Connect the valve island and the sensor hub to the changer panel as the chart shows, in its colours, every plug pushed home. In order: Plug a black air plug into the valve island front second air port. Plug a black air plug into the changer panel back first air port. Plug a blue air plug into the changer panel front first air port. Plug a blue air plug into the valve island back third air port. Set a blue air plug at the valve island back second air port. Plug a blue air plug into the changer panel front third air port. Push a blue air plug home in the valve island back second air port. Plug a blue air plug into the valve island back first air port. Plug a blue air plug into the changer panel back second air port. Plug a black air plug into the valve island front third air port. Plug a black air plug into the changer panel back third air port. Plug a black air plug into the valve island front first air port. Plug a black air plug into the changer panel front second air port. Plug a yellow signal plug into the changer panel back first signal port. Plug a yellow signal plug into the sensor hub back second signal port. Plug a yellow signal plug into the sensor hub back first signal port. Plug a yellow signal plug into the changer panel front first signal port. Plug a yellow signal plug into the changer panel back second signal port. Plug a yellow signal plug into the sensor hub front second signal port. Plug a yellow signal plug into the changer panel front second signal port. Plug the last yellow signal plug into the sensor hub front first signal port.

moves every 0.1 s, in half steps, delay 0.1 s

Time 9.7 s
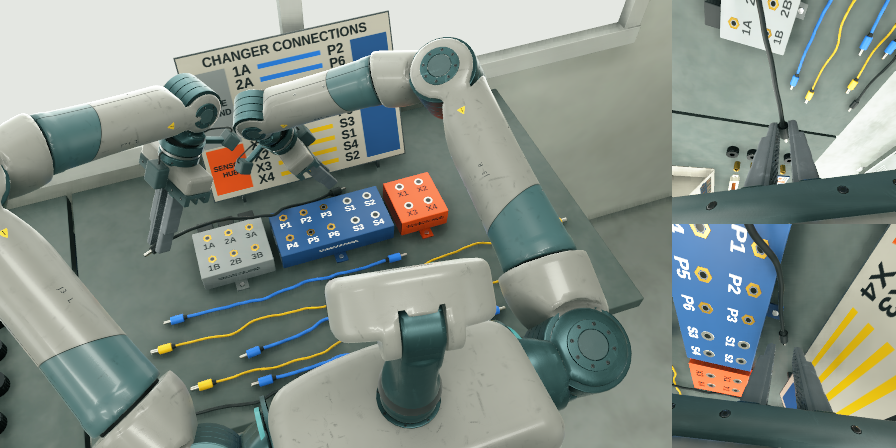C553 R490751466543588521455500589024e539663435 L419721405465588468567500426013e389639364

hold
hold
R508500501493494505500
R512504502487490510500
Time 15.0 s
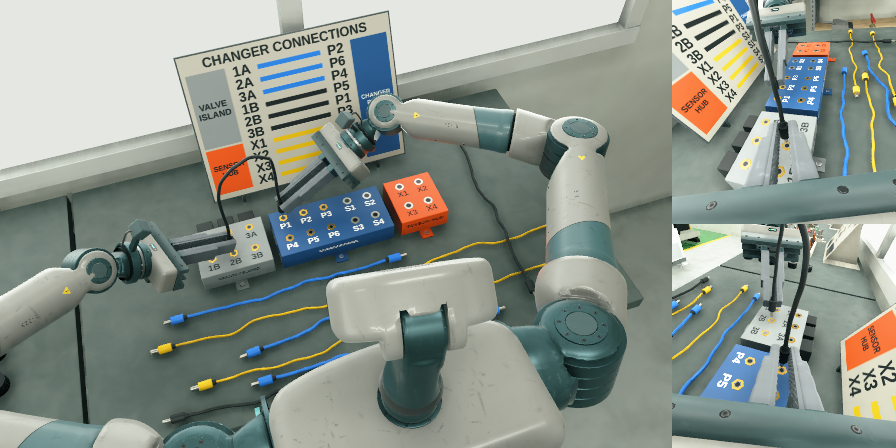C553 R467745444422548460455501589013e598709439 L444746424571547553560500420013e351694319

R502524498 L502526498
R502528498 L502528498
R502530498 L502530498
R500534498 L502532498
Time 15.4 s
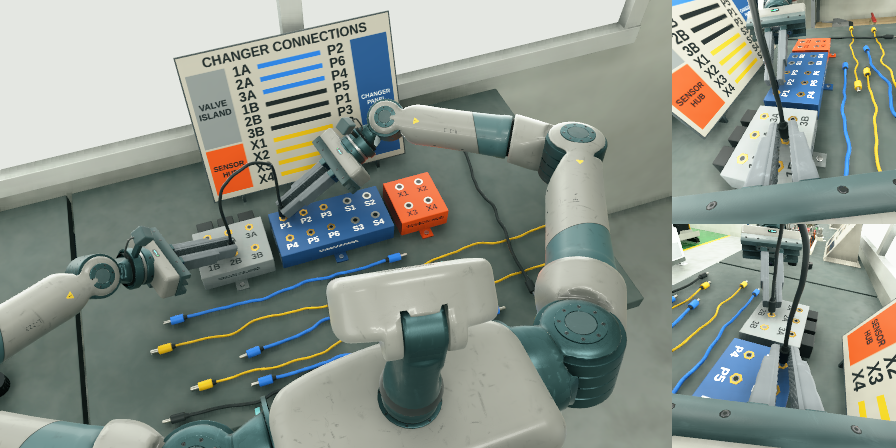C553 R467749445421547460455501589013e598712439 L444749424571547553560500420013e351696319

R500530498 L502528498
hold
R500514498 L500512498
R500508498 L500506498
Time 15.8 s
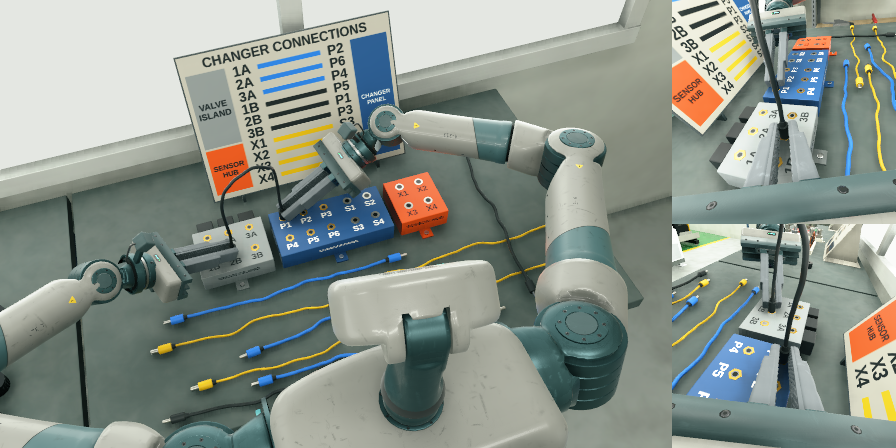C553 R467751445421546460455500589013e598714438 L444751424571545554560501420013e351698319

R500504498 L500502498
R500500498 L502500498
L502498498
hold
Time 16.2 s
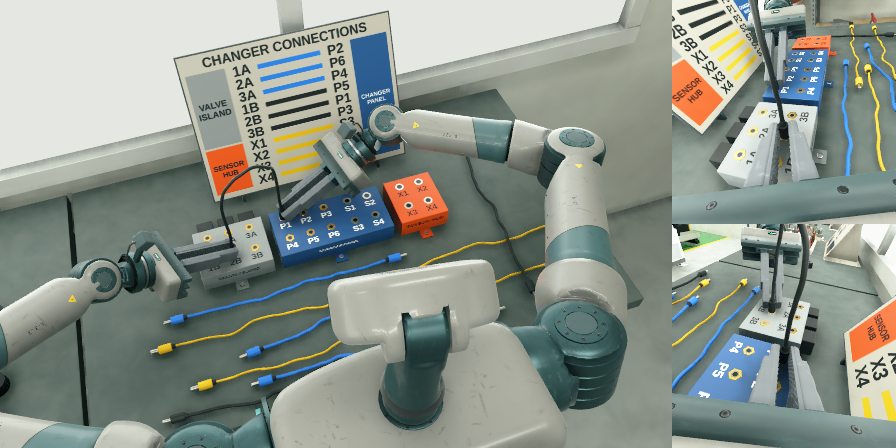C553 R467751445421546460455501589013e598714439 L444751424571546553560500420013e351698320

hold
hold
R502500498502500500511 L500498498500500500511
hold
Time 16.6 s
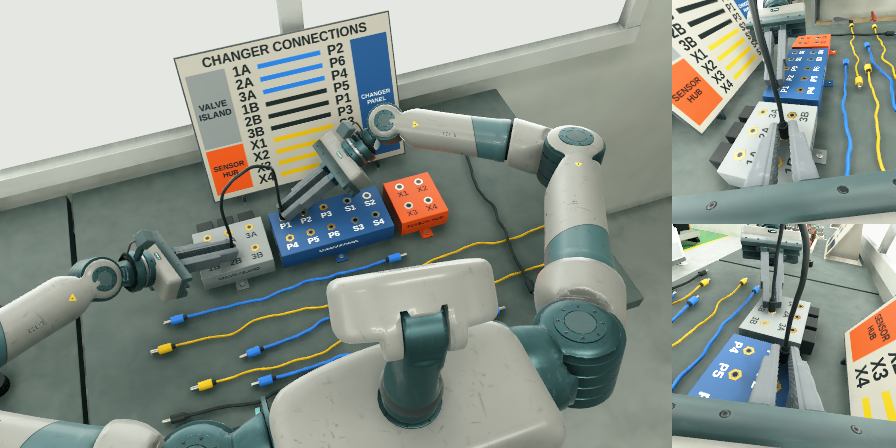C553 R467751445422547460455501589013e598713439 L444751424571547553560500420013e351697320

L500500498
hold
R508494501 L497496494
R519488507 L486486486
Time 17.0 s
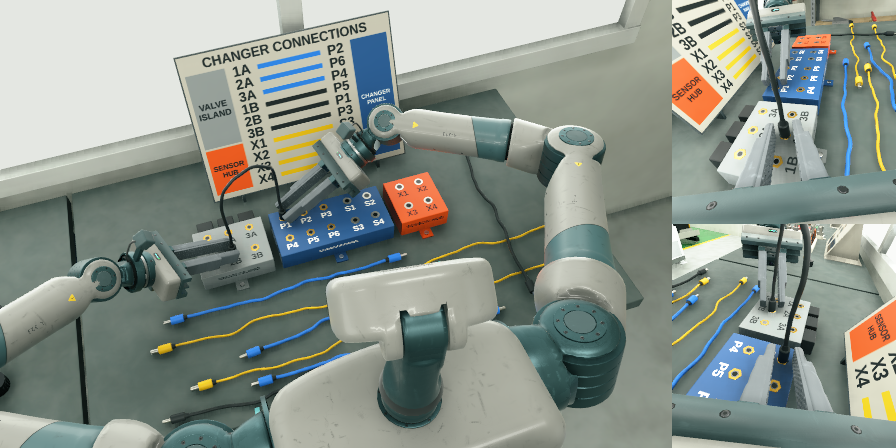C553 R467751445421547460455500589024e598713439 L444752424571547553560500420024e351697319

R545474514501500496500 L466474471497500504500
R578460523504502488500 L442460450494502511500
R603454518509502475500 L428456436489504525500
R617460504518504458500e562386490 L429464428480508542500
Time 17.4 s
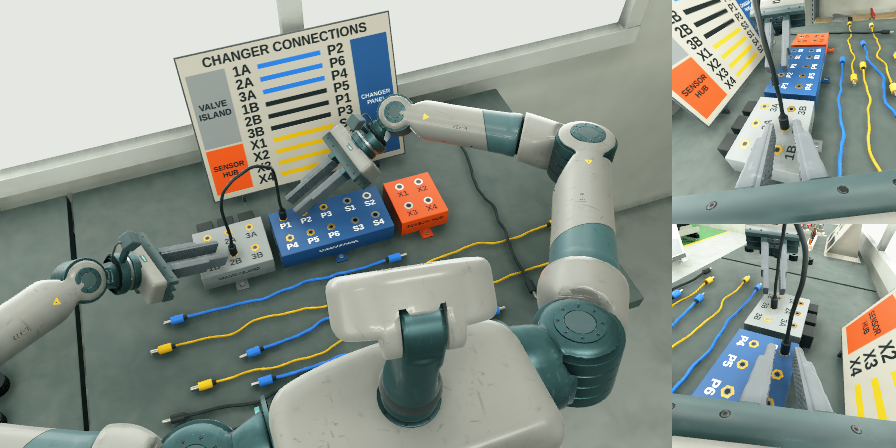C553 R472749447422549460455501589024e602711438 L439749420570549552560500420024e350696313

R614474481524504441500 L438480433472512557500
R605486468527506431500 L449496443467512566500
R594498458528506425500 L458508450464512572500e512424564
R587506455528506423500 L465512457464512574500
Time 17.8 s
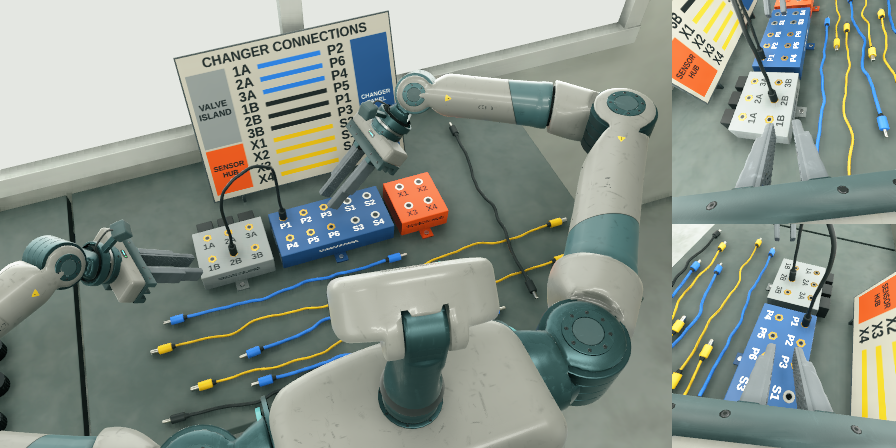C553 R492743445441575471458502591024e611691436 L428745408554575539554505416024e350687308

R579510450530506423500e441374504 L471514462464514576500
R575514450531506421500e418378507 L475516464464514576500
R571516449531506421500e396386508 L478518465464514576500
R569520449531508421500 L480518467464514576500
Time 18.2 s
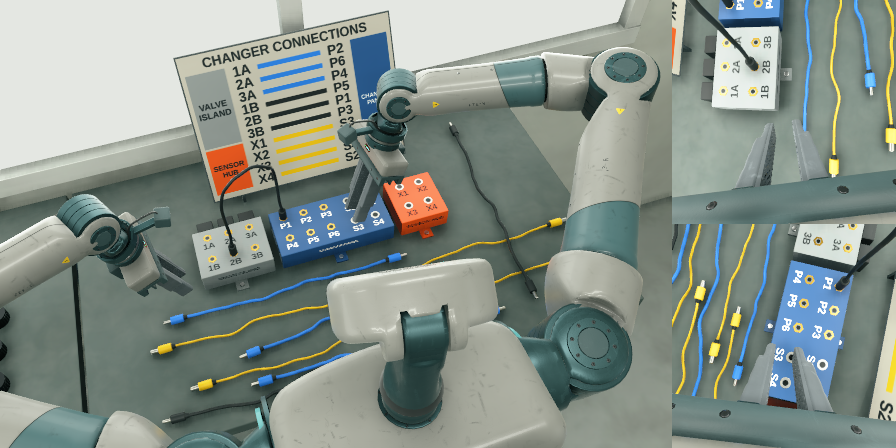C553 R502745438471595484462504592024e605671436 L424747403527594521546507411024e353675323

R567522451531508421500 L482520467464514576500
R563526452530506423500 L484520468464514576500e601434665
R558526457530506427500 L488518470466514570500e608446656
R549526462527504435500 L489514474471512563500
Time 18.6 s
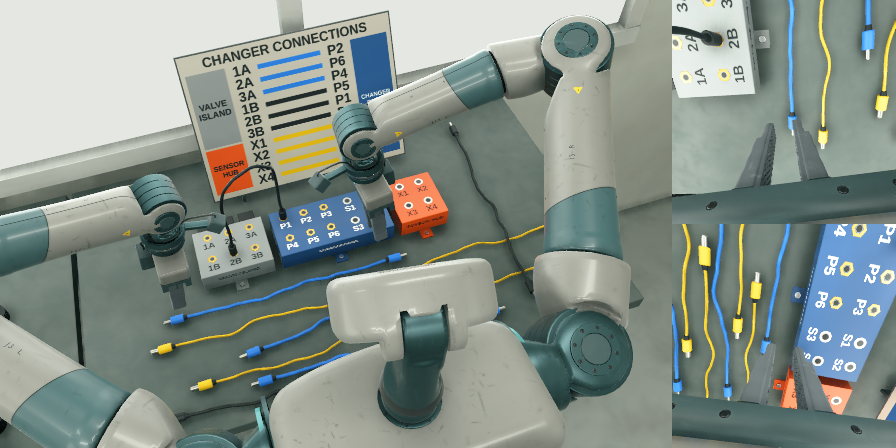C553 R514750429518598503468503595024e585657437 L421751397483599498535504407024e364663347

R540520469521504446500 L492510481477510551500
R527514477515502462500 L494508485483506536500
R518508486509502475500 L497504490489504523500
hold
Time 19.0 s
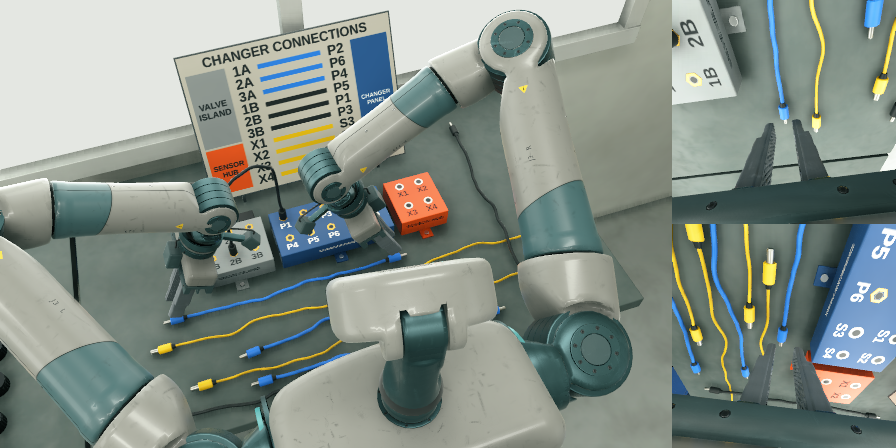C553 R520753425545588514471500596024e563654437 L419753394457589487530501405024e379658366

hold
hold
hold
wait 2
R501508496500500502500 L502508500
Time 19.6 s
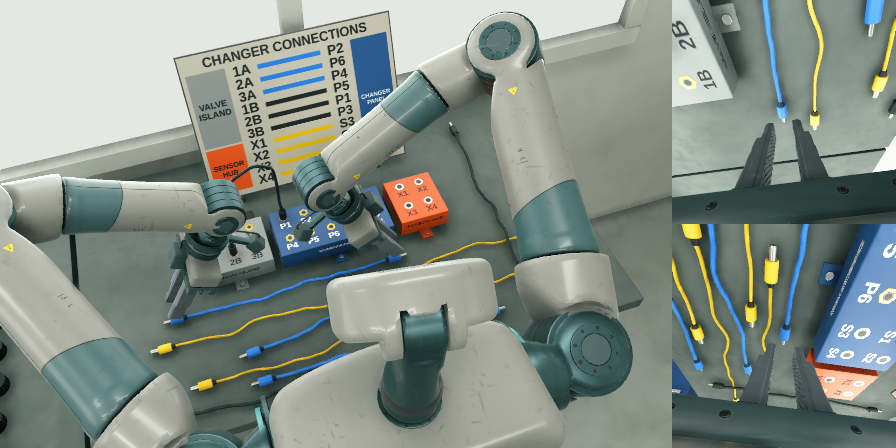C553 R521753425548586515471500596024e559654436 L419754394454588486529500404024e382658369

R499520494499500504500 L502520500
R499532494499500506500e499520508 L502532500
R499540496e497524510 L502540500
R498540498499500504500e495526509 L502540498
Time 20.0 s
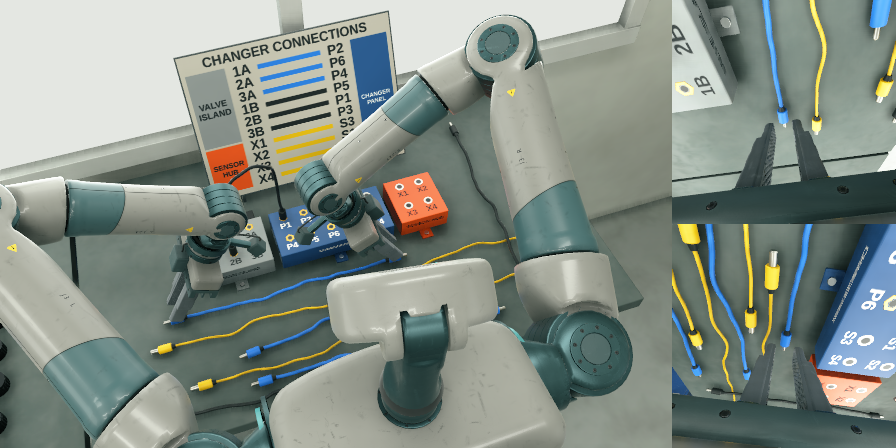C553 R521757424547587514471500596024e559656437 L419757394454588486529500404024e382659370

R501536496e493526507 L502536498
R500528498 L502526498
R500518498 L502518498
R500510498
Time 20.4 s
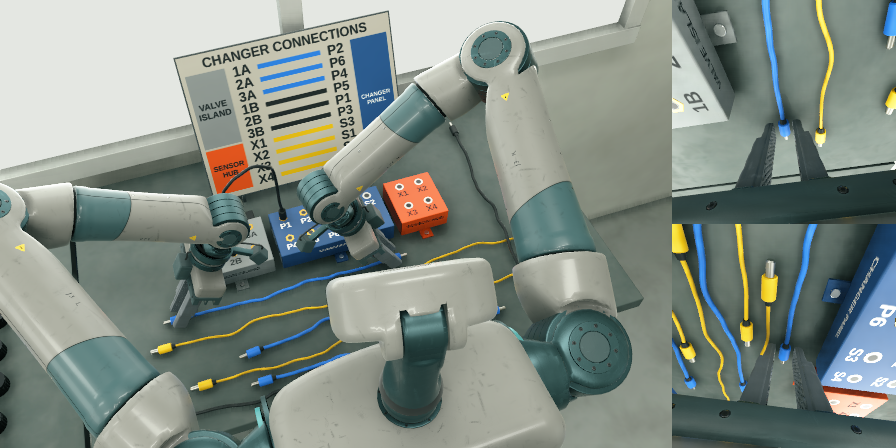C553 R521762424546588514471500596024e558659438 L419762394454588486529500404024e382663372

R502504498500500500476 L500504498500500500476
R502504498
hold
L502500498
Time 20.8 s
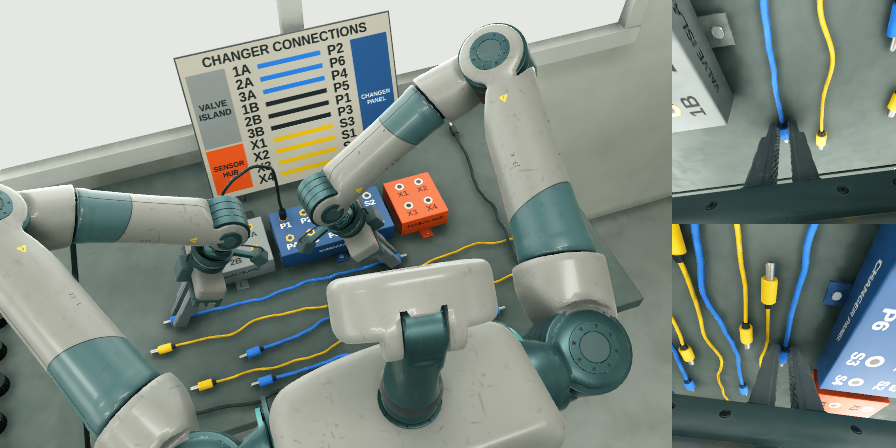C553 R521763424546588514471500596013e558660438 L419764394454588486529500404013e382664372

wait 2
R502498500 L502496498
R502486500 L502484498
R500470500500500502500 L500466500502500498500
R490446503496500514500 L495438507506500487500e470462452
R477430505492500529500 L490416515510500471500e438458409
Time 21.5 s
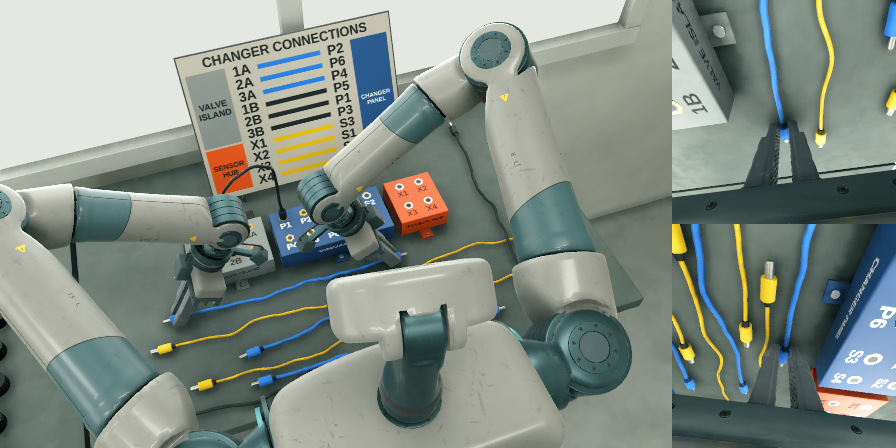C553 R520762424546588514471500596013e558659438 L419762394454588486529500404013e382663372

R460428509486500547500 L484406526514500453500e410470371
R450434511482500558500 L483408536518500440500e399496351
R442444514481500566500 L482414546521502432500
R439450518480502572500 L483422552523502431500
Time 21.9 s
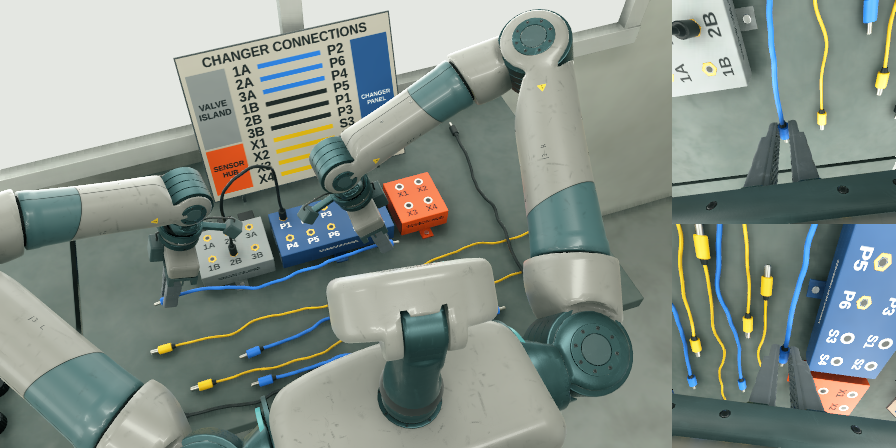C553 R516753425531595509471500596013e573654437 L418751397469595491529500404013e370658354

R437458520480502574500 L487428555524500429500
R437460520478500576500 L488434557522500426500
R435464520480500576500e625580486 L494438560522500426500
R435468520480500576500e613590485 L498444560522500426500
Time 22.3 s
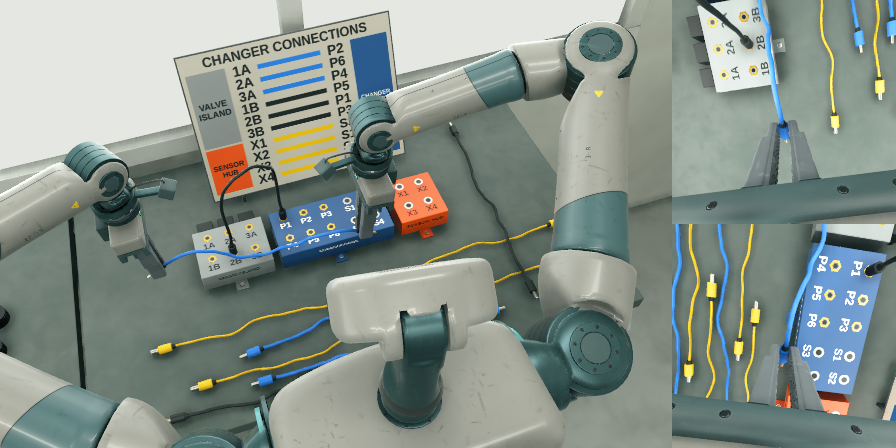C553 R506745428493600498471500596013e596661437 L415739405507600503529500404013e358665333

R431472517478500576500e595602486 L506450563522500426500
R429476517478500576500e582610487 L514458564522500426500
R425480516478500576500 L529470568522498426500
R423486514480502576500 L547484573522498426500
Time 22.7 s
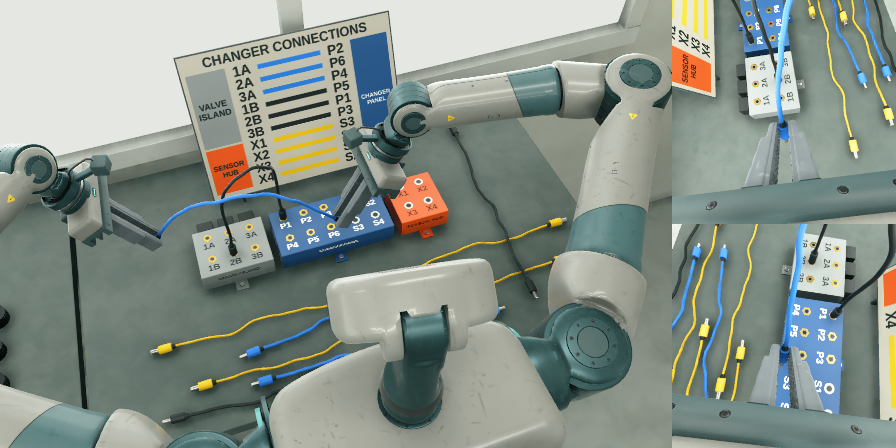C553 R494740431450585484471501596013e612676435 L415729416551585515528500404013e354675325

R422494510481502568500 L574504577521498434500e503570537
R423502506484502558500 L599524576518498444500
R432510499488502541500 L620544567512498459500
R442516494493502525500 L632560554507498475500
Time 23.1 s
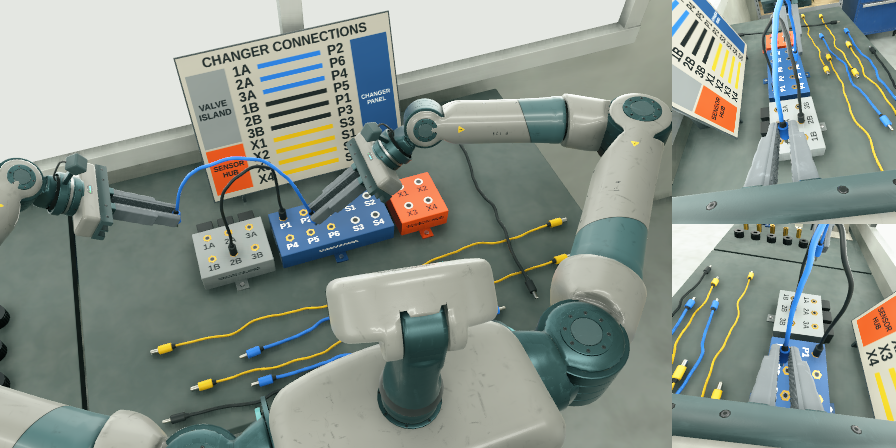C553 R481738433423559476471500596013e617695434 L424729428578558523529500404013e353686329

R455516490498500514500 L626562541
R465514487499500506500 L611558529e527528568
R475512491 L584544519
R483508492 L561530512
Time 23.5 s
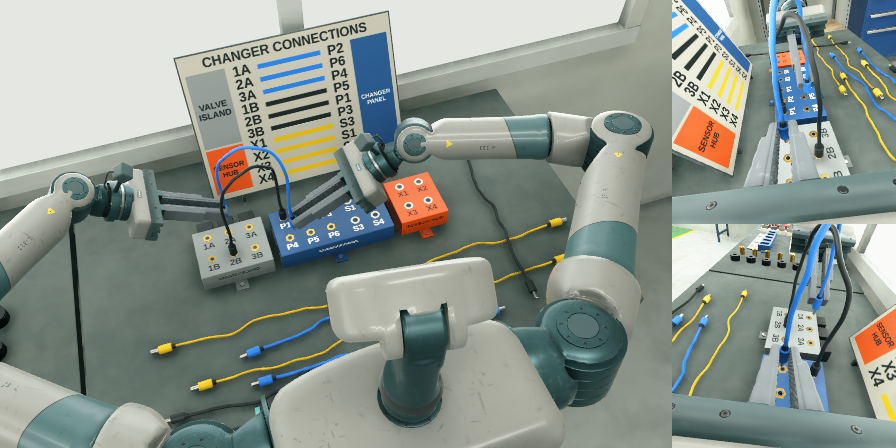C553 R473741432416549475471500596013e613703435 L443738437584548526529500404013e357694340

hold
L516506500
hold
L504500499
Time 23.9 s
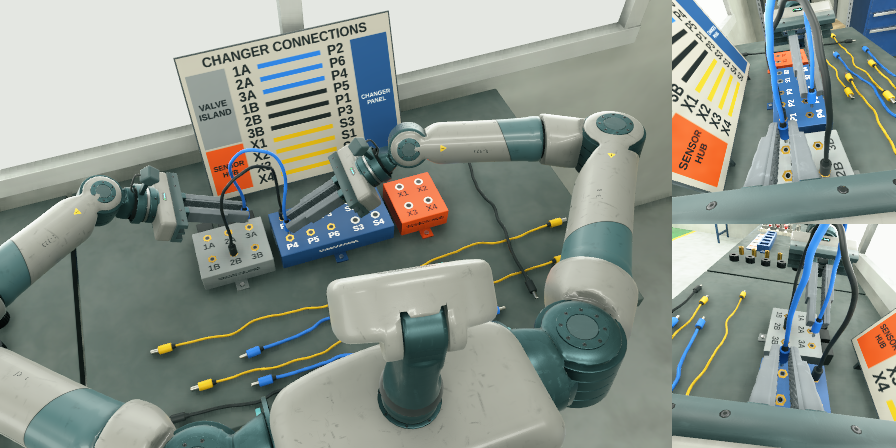C553 R471742431416549475471500596013e611704436 L450742438584549526529500404013e359695345

hold
hold
hold
hold
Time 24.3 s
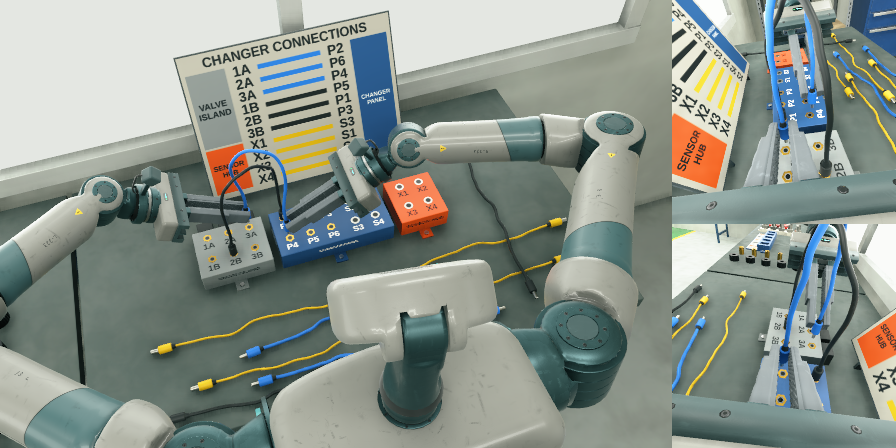C553 R471742431416549475471500596013e611703436 L451742439584549526529500404013e359695345

R500508502500500502500e498508500 L500506502500500498500
R501516506499500504500 L497516504501500496500
R501524506 L497524506
R499524504 L498528502
R500524500 L500526500
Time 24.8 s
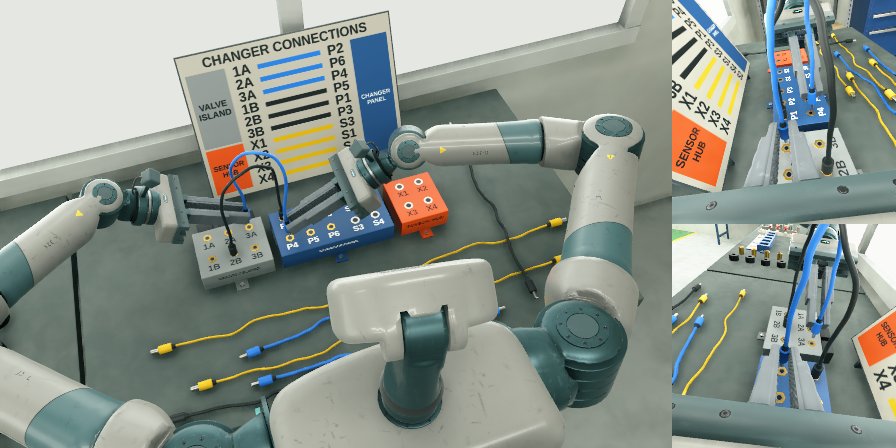C553 R471744432416548475471500596013e611705436 L450744439584547526529500404013e359697345

R500524498 L500526498
R502526498 L500526498
R502528498 L500528498
R500532498 L502530498
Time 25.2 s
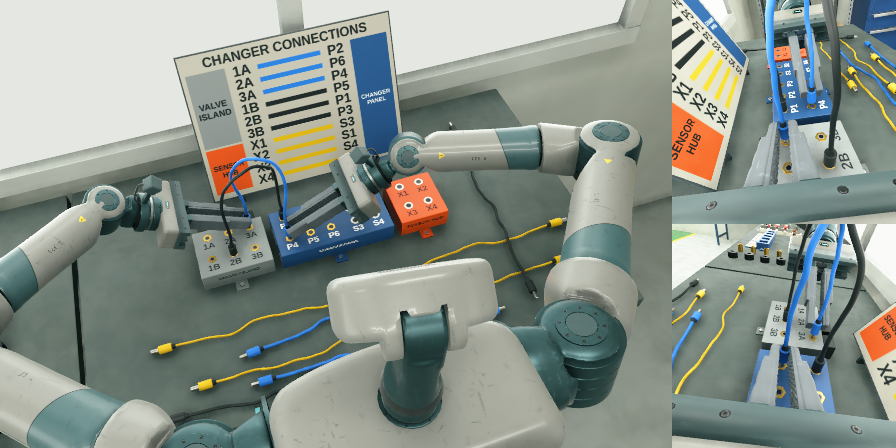C553 R471748432415547475471500596013e611708435 L450749439584547526529500404013e359700345

R500534498 L502534498
R500532498500500498500 L502530498
hold
R500514498 L502514498
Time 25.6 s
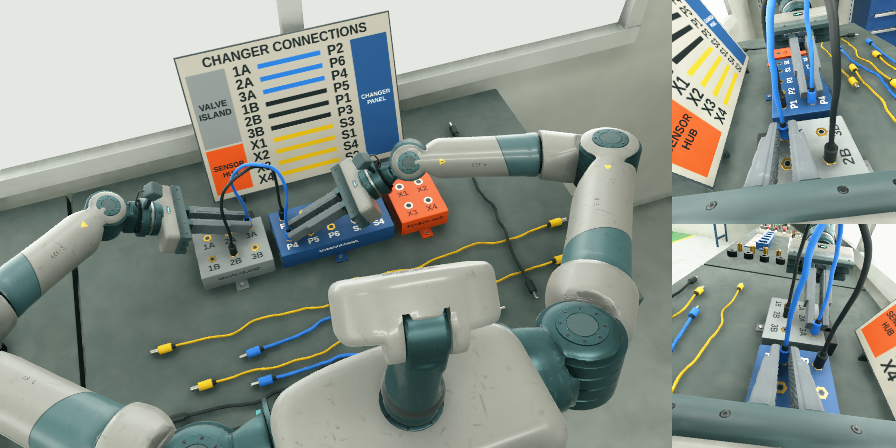C553 R471751432414545475472499596013e611711435 L450751439585546527530501404013e360703345

R500508498 L502506498
R500504498 L502502498
R500500498 L502500498
hold
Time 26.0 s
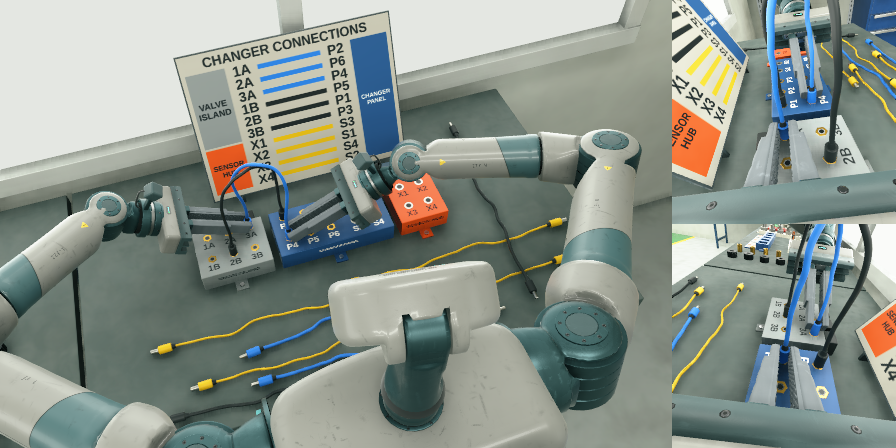C553 R471751432414545475472499596013e611712434 L450751439585546526529500404013e360703346

hold
hold
R500500498500500498511 L500500498500500502511
hold
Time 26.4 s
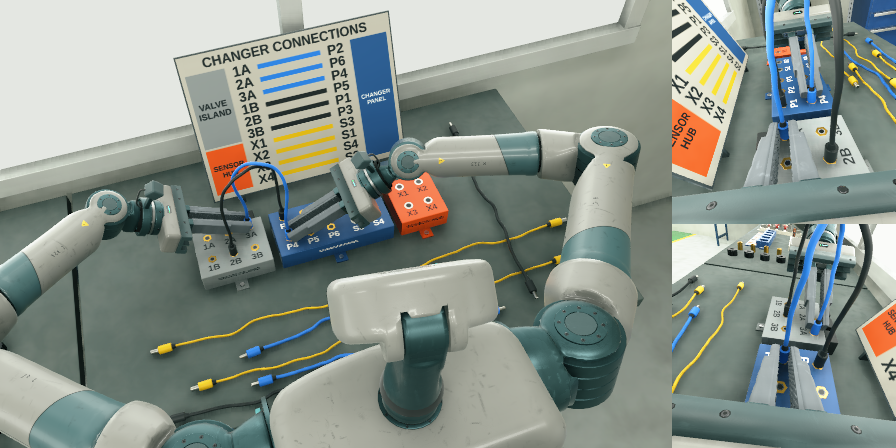C553 R471751432415546475471500596013e611711435 L450751439585547526529500404013e360702346

hold
hold
R504496499 L495494495
R508494501 L485488494
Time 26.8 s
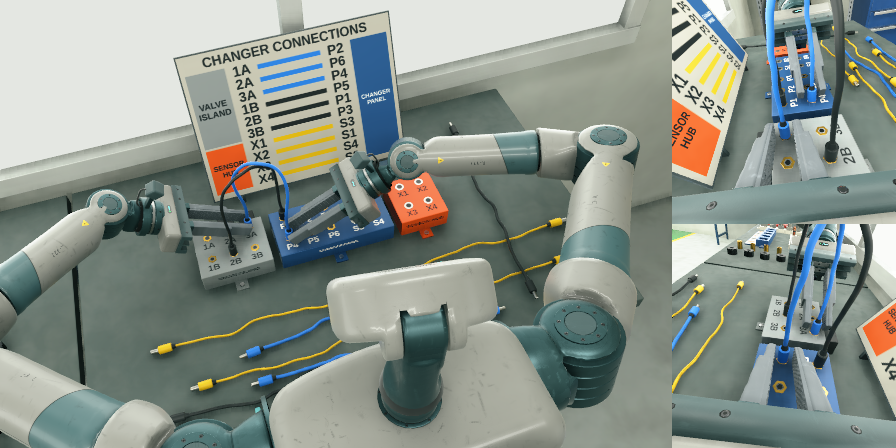C553 R471751432415547475471500596024e611710435 L450752439584547526529500404024e360702346

R520488505 L459474486
R531482506 L430458479
R543474510 L403442469e475478444
R551468511 L387432459e473472434
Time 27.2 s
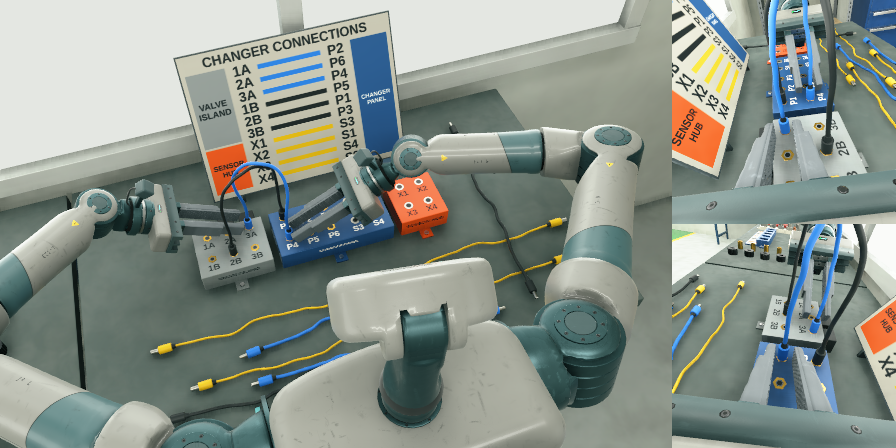C553 R472750433416547475471500596024e613710434 L447750438584547526529500404024e358701342

R559464514 L380428448500502500526e472470424
R563460514 L380426433e473472418
R560456516 L407436413e473474403
R553454513 L452454389e474482390
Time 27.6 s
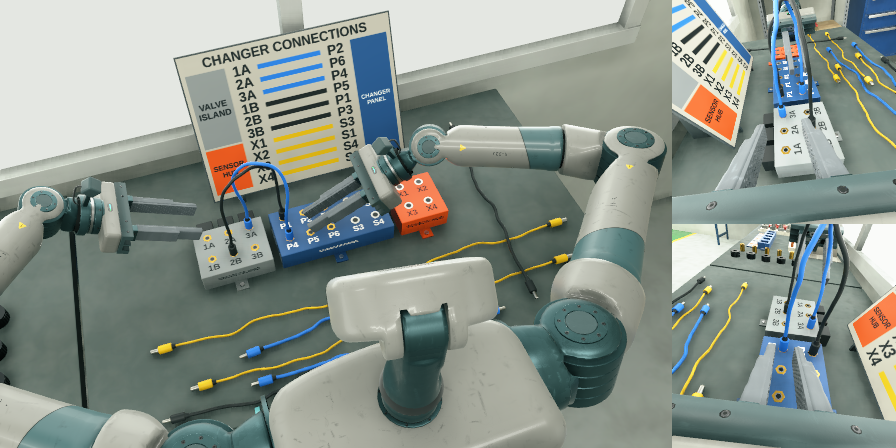C553 R481745435416547475471500596024e621708431 L426738430584547526529500404050e353696330

R537456507 L507482374e479490388
R522464503 L557508376
R506474499 L592528387
R498482498 L611540398
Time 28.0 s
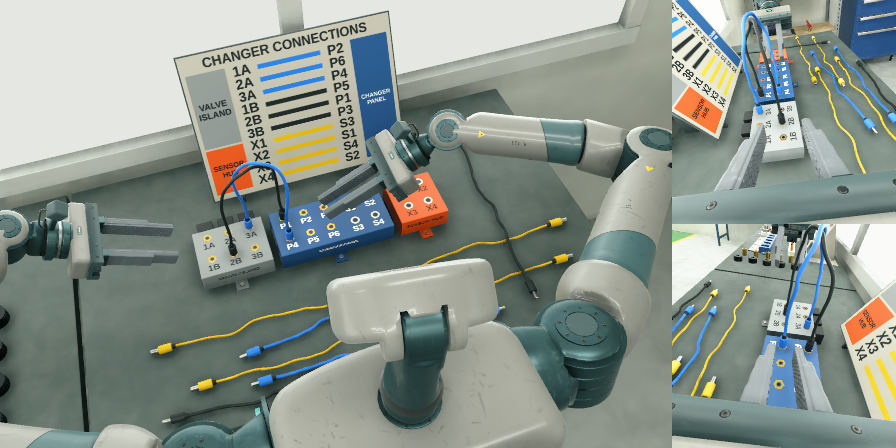C553 R488738437415547475471500596024e626705428 L423733412584548526529500404050e350693311

R493488495 L613544408
R493488495 L603540421
R493492495502500500526 L585532437
R495494495 L562522456
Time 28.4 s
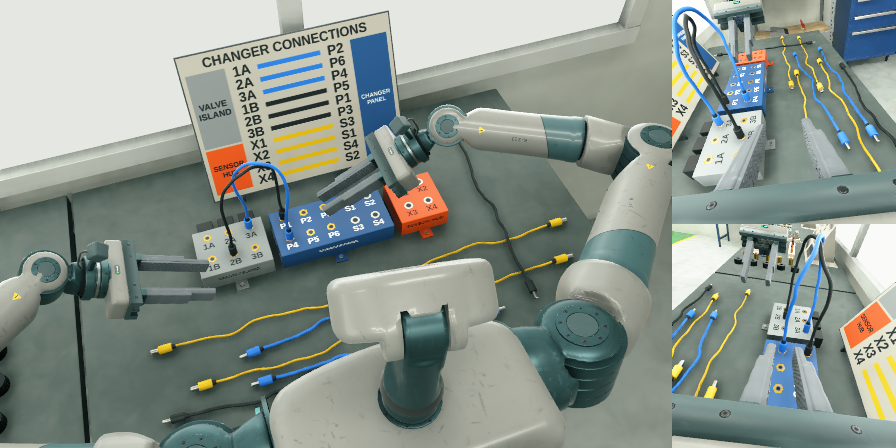C553 R487736437416547475471500596024e625704429 L440740398584548526529500404050e349695303

L540512471
R498496498
hold
hold
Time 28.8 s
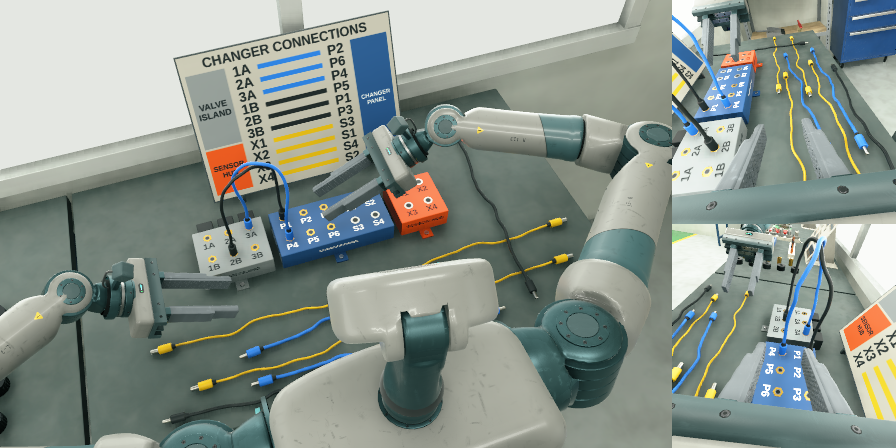C553 R487735437416547475471499596050e625703429 L448743392584547526529500404050e349696302

hold
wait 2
B498498501
B494492503
B488482506
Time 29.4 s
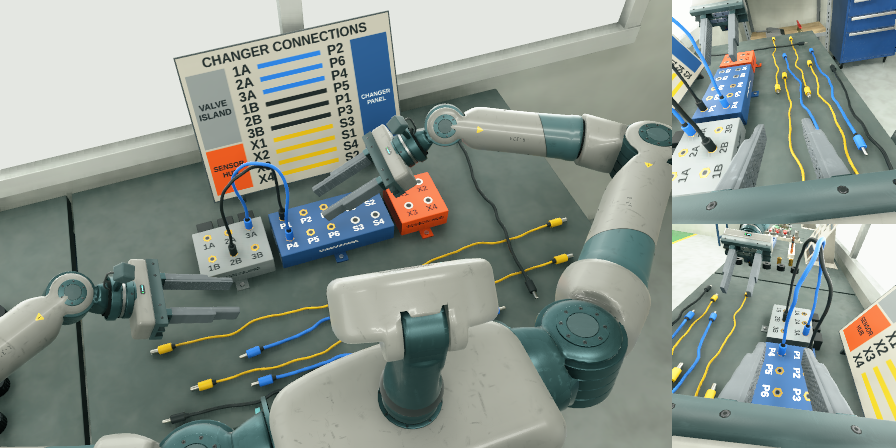C553 R487735437416547475471499596050e625703429 L449743392584547525529500404050e350697302

R506498497500500502500 B481472509
L508496497 B475463512
B470456514
B466451516
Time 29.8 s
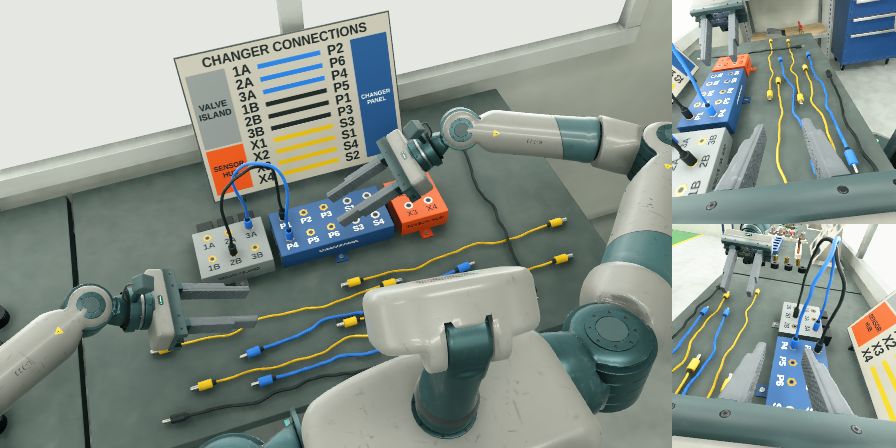C553 R496735432416547473469499595050e635703428 L459743386584547527531500405050e362696294

B464447517
B463445519
R502498498 B462444519
B462445518
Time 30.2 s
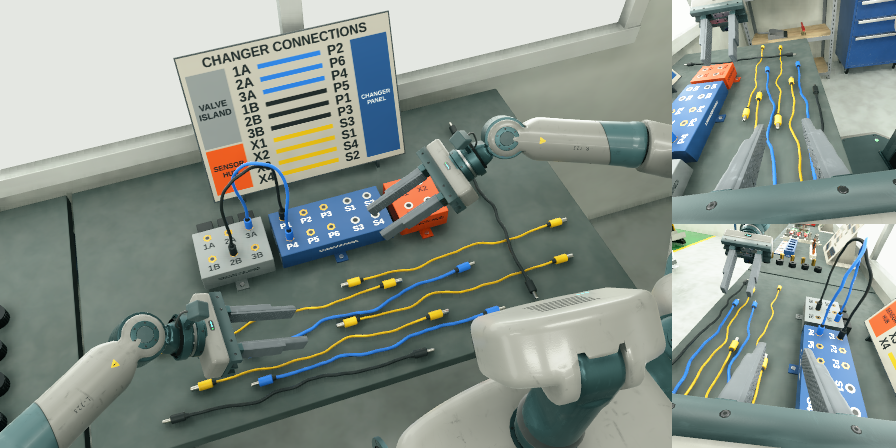C553 R515735423417547469464499593050e653704426 L480743376582547532536500407050e388697279

B464448517
B468452516
B472459514
B477467511
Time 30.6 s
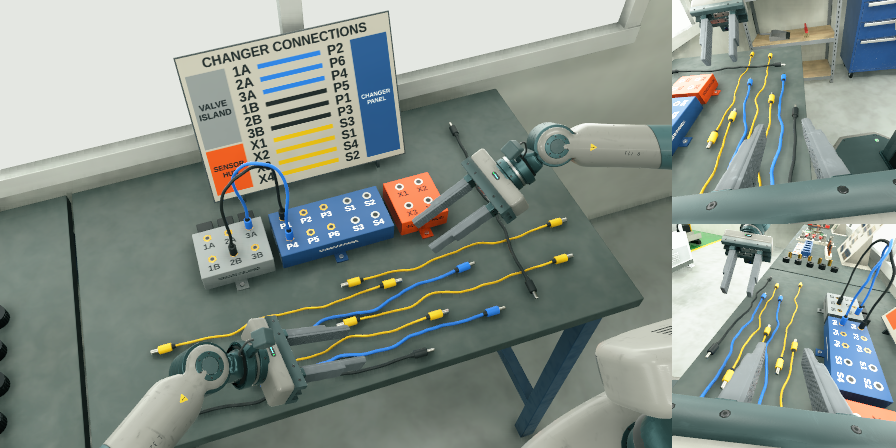C553 R533735416419547465460499592050e673704426 L500743367581547535540500408050e415697265

B483475508
B489484505
hold
hold
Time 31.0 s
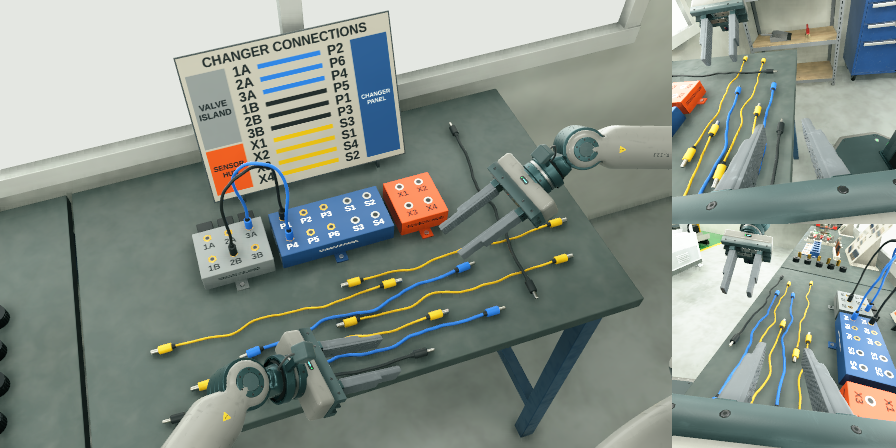C553 R544735412420547462457499590050e682704426 L514743362579548538543500410050e429697259

hold
hold
hold
hold
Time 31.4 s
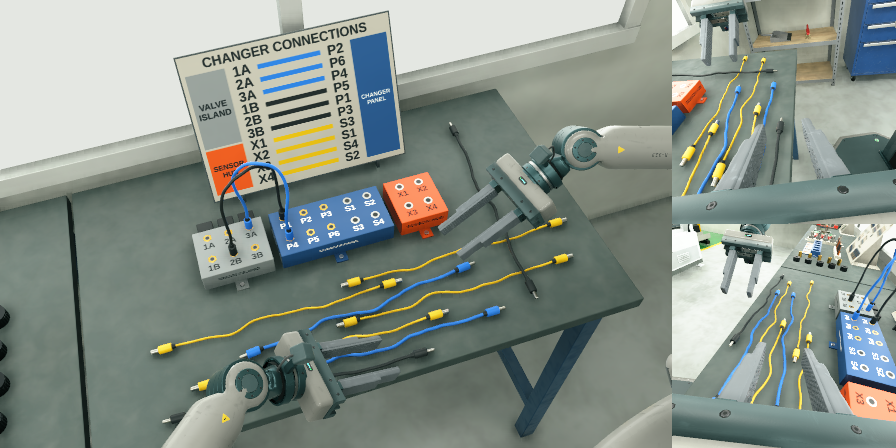C553 R544735412420547462457500590050e682704426 L513743362580547538543500410050e429697259

hold
hold
hold
hold
R502498499501500498474 L501498498499500502474
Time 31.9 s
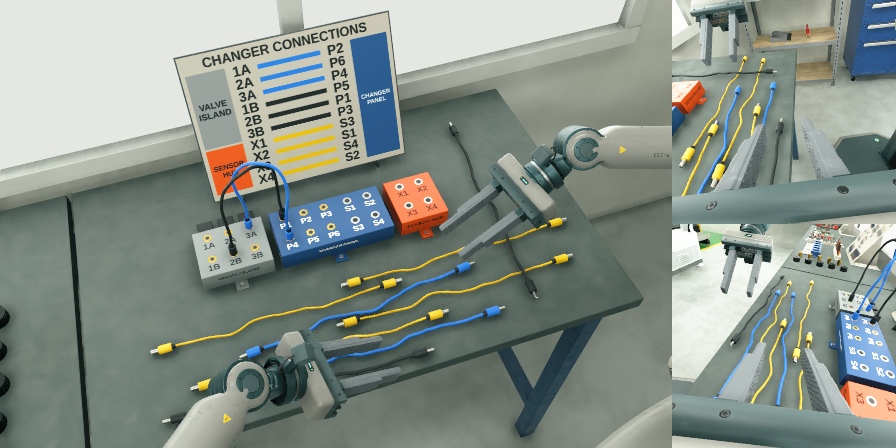C553 R545735412420547462457499590050e683704426 L514743362580547538543500410050e430697258

R504500495502500492500 L494500498498500508500
R507504490506502485500 L484500499495500515500
R514510481512502468500 L465504500492500533500
R522516475518504453500 L446504501488498549500
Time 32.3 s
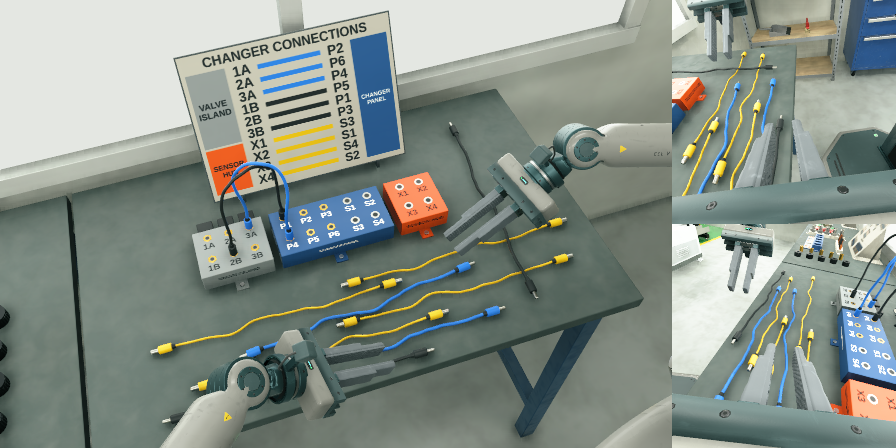C553 R545736411422551463457500590024e682702426 L512743362577552537543500410024e429696259

R527520471523504438500 L429508500485498564500
R534524470527506429500 L416508502482496574500
R534526468529506423500e390366520 L410510503481496580500
R536528469531508422500 L405510503480496582500e502436580
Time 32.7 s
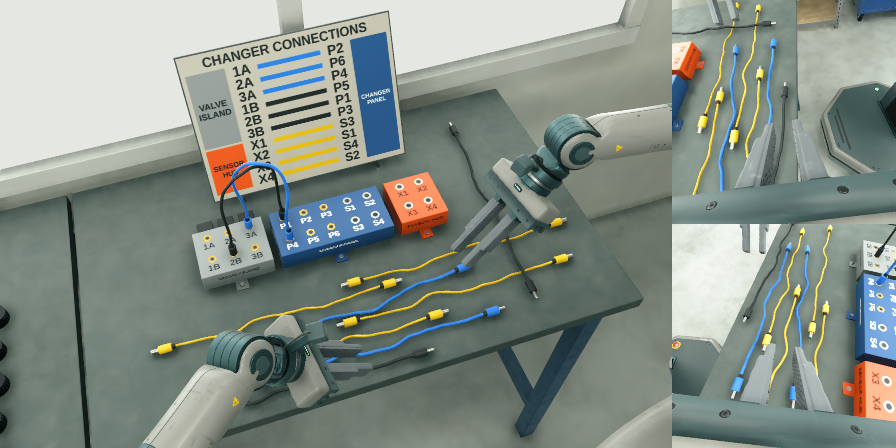C553 R549739406443577472460503591024e674686429 L502745362555577532542507410024e429689262

R538528470531508422500 L406512501480496582500e505434589
R538528470531508422500 L404512501480496582500
R539530468531508422500 L406514501480498582500
R539532468530506421500 L406514501480498582500
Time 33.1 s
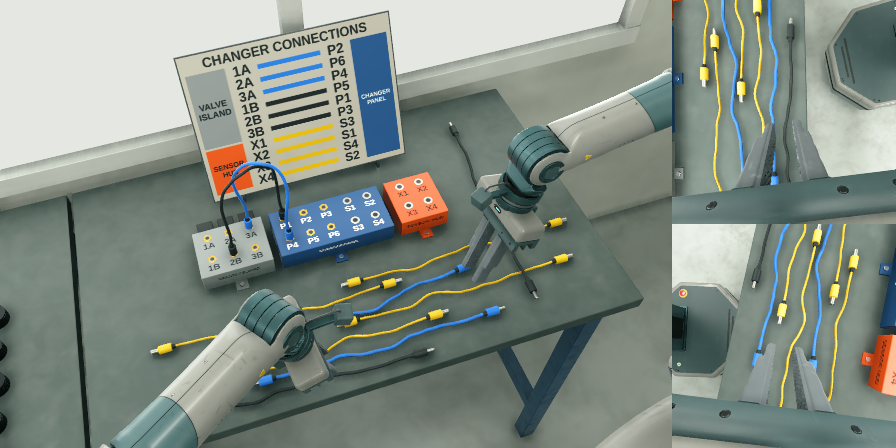C553 R554744402475596487464504593024e652666430 L488747362521595524540514409024e429680274

R537532467530506421500 L408516502478498581500e526452624
R537532465529506423500 L410516501478496581500
R532528468527506431500 L418514501480498573500
R529524473524504440500e346494450 L431512501485498564500
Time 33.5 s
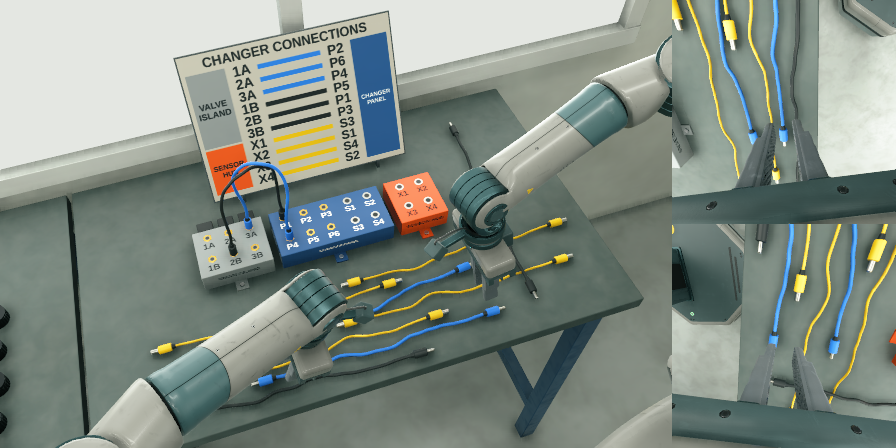C553 R560750396522597505469502595024e622656425 L471751362474596510533519408024e432672291

R523518480517504455500 L450510500488500549500
R515512484513502470500 L467506499492500535500
R511506491507502483500
hold
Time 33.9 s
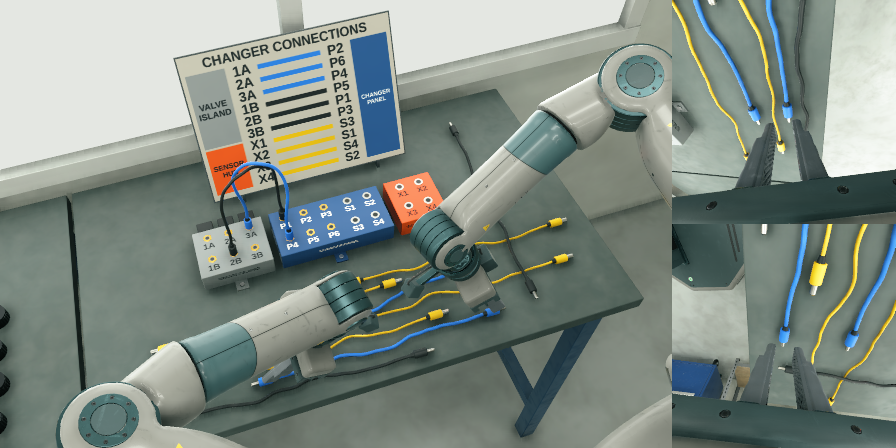C553 R563753393545589513472500596024e601655418 L463752362451587505529521407024e436671305

L501500498499500504500
hold
hold
L502498499
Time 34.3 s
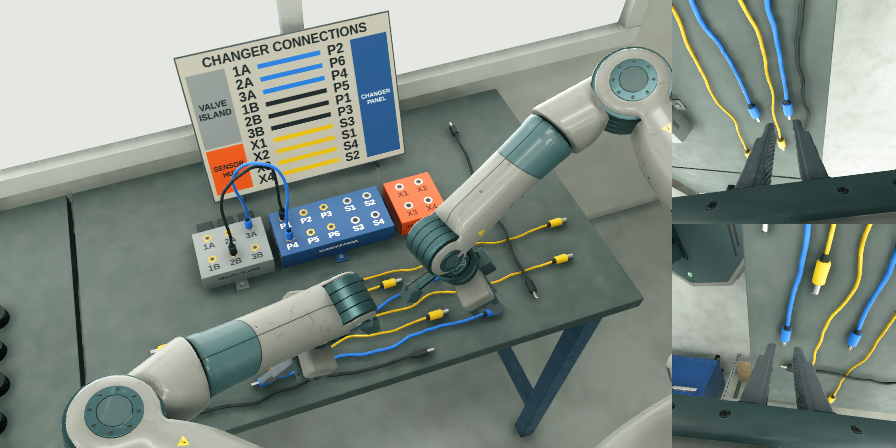C553 R564754393548587514472500596024e599655417 L462752362447585504528521406024e436671307

R501508498499498502500 L502506499
R501522498499498504500 L502522499499500498500
R501538498 L502538499
R500548500499500504500 L502548499
R500546500 L502546501e502524515
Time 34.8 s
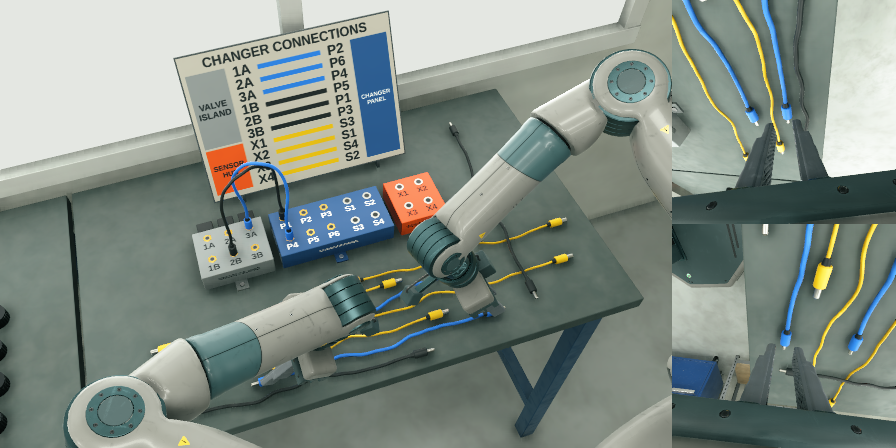C553 R563756393547587514471500596024e598657418 L462755362448585503528520406024e436672307

R502536501 L502536499
R502524499 L502522501
hold
R502506499499500502476 L502508499501500498476
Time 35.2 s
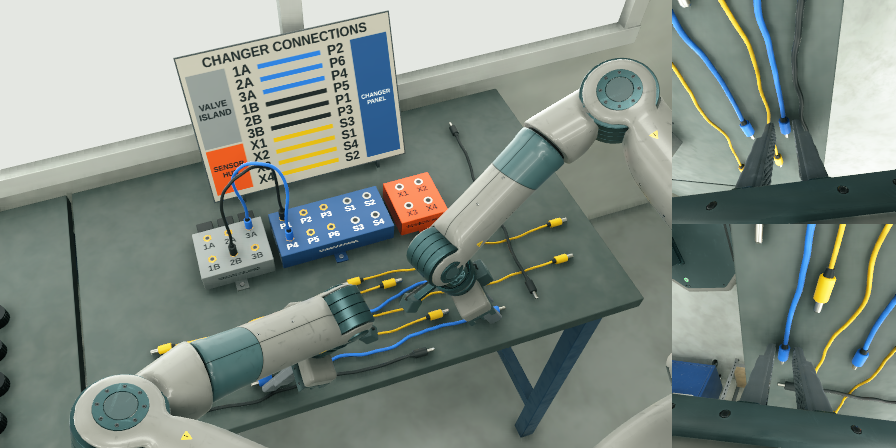C553 R563763393546588514472500596024e597662419 L462762362448585503528520406024e436675309

hold
hold
R502500499 L502504499500500500500
hold
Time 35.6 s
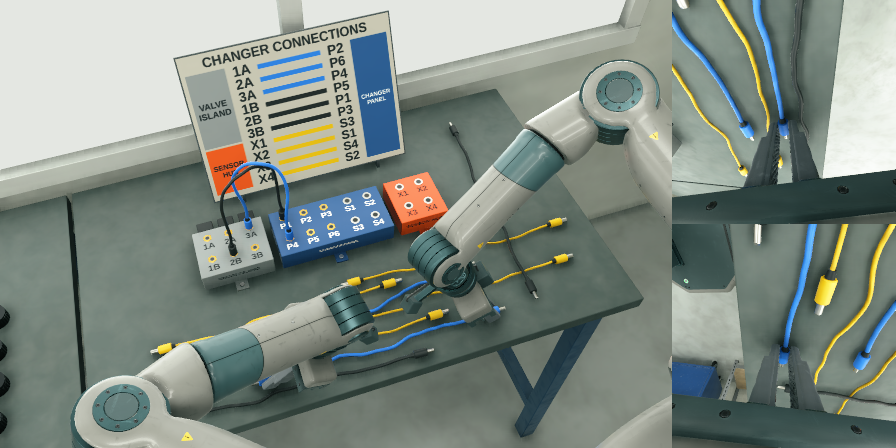C553 R563764393545588513472500596013e597662419 L462762362448586503528520406013e436676309

hold
R502490499 L502494499
R502476499 L502480499
R491456508498500508500 L495458509502498492500
